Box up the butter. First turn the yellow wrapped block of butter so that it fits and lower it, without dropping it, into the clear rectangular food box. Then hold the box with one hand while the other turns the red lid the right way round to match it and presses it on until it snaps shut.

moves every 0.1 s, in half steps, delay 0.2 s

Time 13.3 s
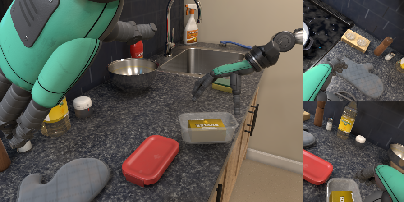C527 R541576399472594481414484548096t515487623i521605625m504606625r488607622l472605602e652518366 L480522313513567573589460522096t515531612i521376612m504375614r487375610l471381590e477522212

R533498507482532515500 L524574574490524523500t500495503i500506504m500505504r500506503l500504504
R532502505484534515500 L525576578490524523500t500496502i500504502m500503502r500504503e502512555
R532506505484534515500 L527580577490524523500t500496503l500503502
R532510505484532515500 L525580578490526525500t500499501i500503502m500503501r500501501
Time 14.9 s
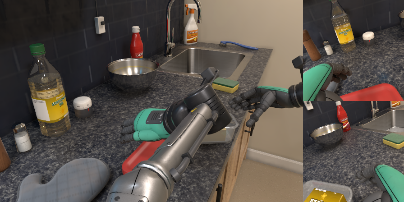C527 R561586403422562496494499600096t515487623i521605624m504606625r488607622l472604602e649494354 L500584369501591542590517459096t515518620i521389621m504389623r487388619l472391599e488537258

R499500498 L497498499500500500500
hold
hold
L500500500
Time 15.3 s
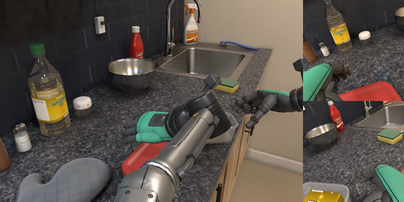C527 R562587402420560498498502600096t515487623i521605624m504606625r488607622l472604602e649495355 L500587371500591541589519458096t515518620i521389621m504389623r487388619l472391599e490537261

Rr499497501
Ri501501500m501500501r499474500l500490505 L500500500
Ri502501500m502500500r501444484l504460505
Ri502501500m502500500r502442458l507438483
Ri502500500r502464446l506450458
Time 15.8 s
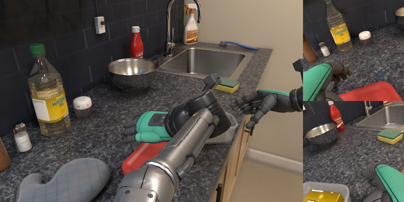C527 R562587402420560498498502600096t515487623i522605624m505607625r487589623l472597606e649495355 L500587371500591541589519458096t515518620i521389621m504389623r487388619l472391599e490537261

Rr501489464l502478458
Rl501497477
Rr500501497l500501490
R499502498t500503501i500496501m500496500r500500498 L499504503499502498500
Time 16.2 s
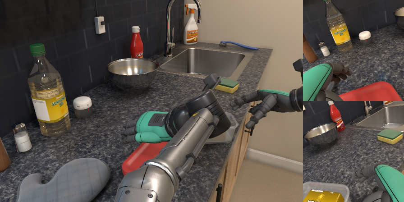C527 R562587402420560498498502600096t515487623i524606624m506606625r490540568l478538567e649495355 L500587371500591541589519458096t515518620i521389621m504389623r487388619l472391599e490537261

R492518497t500505502i500495502m500497501 L493520509495504491500
R483534496501500497500t500517504i499490503m500491501r500500497l501500497 L487536516488506485500e509530507
R475542497t500502500i500498500m500498500r501500500l501500499 L485546516485508484500e512542508
R471542498502502499500t500509502i500495501m500494500r500500499l501500499 L488548513488508485500e512540508
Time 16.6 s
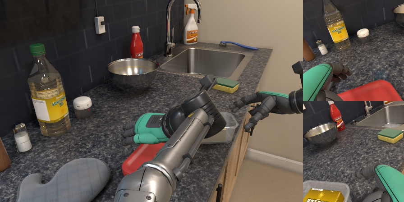C527 R561590402420561498498501600096t515491624i524602626m506603626r490540566l478539560e649496356 L499589372504592539588514456096t515518620i521389621m504389623r487388619l472391599e490538261

R469534497502502499500t500494499i500504499m500502500r500500501l500500501 L492542507492506490500e510538505
R468524495m500502500 L497530503e509538501
R471514496r500500501 L500516500
R478508498
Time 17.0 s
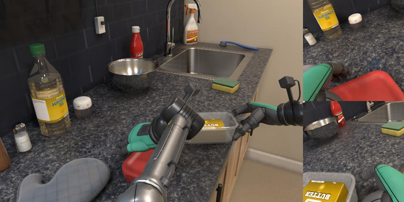C527 R555597402421561499499500600087t515496625i523597627m506599626r490540565l479539559e645503365 L497599374514594531587503451096t515518620i521389621m504389623r487388619l472391599e493546263

R487504499
hold
hold
Ri500501500 Lt500498500m500502500r500501500l500501501
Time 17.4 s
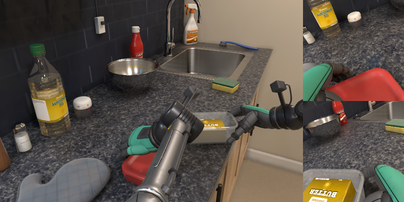C527 R551599401421562499499500600094t515493624i523601626m506601626r490540566l479539560e643507369 L497600374514594531587503451096t515518620i521389621m504389623r487388619l472391599e493549263

Rt500506500i500497500m500495500 Lt500493503i500505503m500506502r500506503l500505504
Rt500511500i500491500m500489500 Lt500494502i500510504r500510503l500507505
Rt500511500m500489500 Lt500496502i500506503m500504502r500504502l500505503
Rt500504500i500507498m500499500 Lt500496501i500503501m500504500r500504500l500503502
Rt500504500i500504499m500498499r500500499l500500499 Lt500501500i500502501m500501500r500503500l500501500
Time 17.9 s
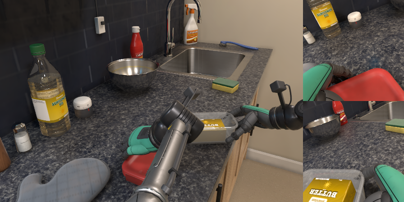C527 R551599401421562499499500600078t515501625i523594627m506593626r490540566l479539560e643508369 L497600374514594531587503451096t515512623i521396625m504394625r487396622l472396603e493549263

Rt500508500i500498500m500496499r500500497l501500497 Lt500497500i500505501m500501500r500507500l500501501
Rt500511501i500493501m500494500 Lt500493502i500507502m500501501
Rt500509500r500500497l501501497 Lt500489503i500507502m500503501l500501501
Rt501510500i500495500m500493500r500500497l501501497 Ll500499500
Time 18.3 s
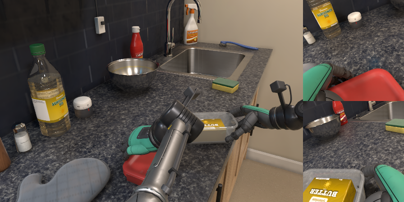C527 R551599401421562499499500600072t515506625i523595626m506591625r490540564l479539558e643508369 L497600374514594531587503451096t515512623i521399626m504396625r487401622l472398604e493549263

Li500506501l500501500
Rr500500497l500500498 L500502500t499490502
Rl500500498 Ll500496498
Rr500501497l500500498 Lr500502500l500494497
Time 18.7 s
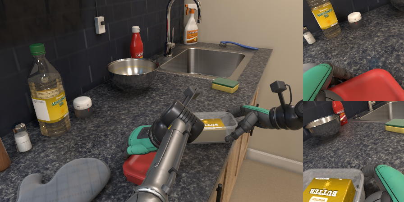C527 R551599401421562499499500600070t515507625i524594626m506590625r490540561l479540555e643508369 L497599374514594531587503451096t516512623i521399626m504399626r487401621l472399604e493549263

Rt500512499m500492499l500501498 L502490499t499488503i499507501m500501500l500496498
Ri500495500 L502472499r500503501l500501500
Rt501514499i500494500m500491499r500501499l500501499 L500458500500508500500t500489503i499505501
Rl500501499 L500456500500518500500t501488503l499500500
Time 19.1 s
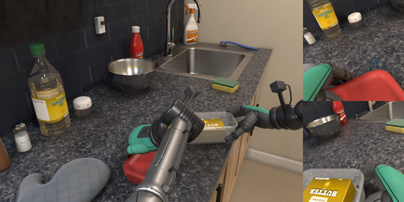C527 R551599401421562499499500600070t515507625i524594626m506589625r490541557l479540552e643508369 L498598374514594531587503451096t515512623i521401626m504399626r487402621l472394601e493549263

Rr499501499 L500462500500528500500t501487503i500503500m500503500r501502500l500497499
Rr499501499 L498466501500532500500t499487503i500501499m500506500r501504500
L498468501500534500500t498487503i500498498r501505501l500501500e485484484
L498468501502536499500m500507500r501506501l500502502e486484486
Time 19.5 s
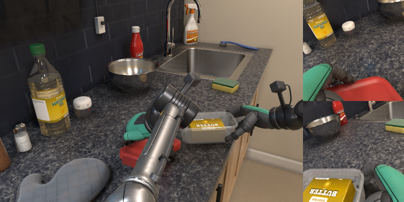C527 R551599401421562499499500600069t515507624i524593625m506589625r490542556l478542551e643508369 L498590374518594529579503439089t516508624i520408628m504398626r487399621l472393601e491546261

L498470501500536500500
L498468501500536500500t497488502i500500499
R496498495500494500500 L498468501502534499500t497492501i500503500m501504500r501503501l500498499
R489498487500488500500 L498468501502534499500t497496501i500501500r501502501
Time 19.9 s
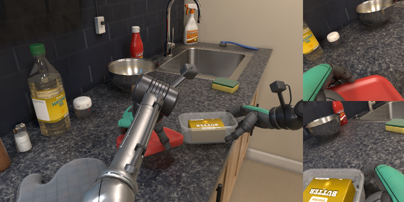C527 R551599401421562499499500600069t515507624i524593625m506589625r490542556l478542551e643508369 L498584374525594523561503421090t516508624i521407626m504398626r487399621l472396602e488543258

R481498477500482500500 L500470500500534500500t497498500i500498500m501503500
R474498471500476500500 L501472497500530500500t499499500i500497500m500502500r501501500l500501501
R472498470501474502500 L501480497500520500500t500499500r501500500
R472498470501474502500 L501490497500510500500i500498500m500501500
